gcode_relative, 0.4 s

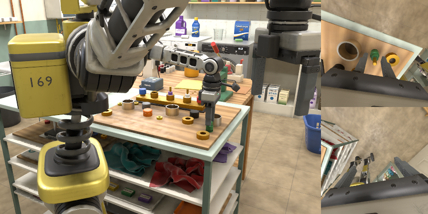R 342 -317 314, 0 0 -100, 0 -100 0, 110. L 482 177 58, 0 0 -100, -67 -75 0, 39. Base. Camera -26 -730 482, 31 89 -34, 95 -33 0

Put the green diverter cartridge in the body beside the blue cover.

T2 G91 G1 X-0.4 Y-0.6 Z-3.4
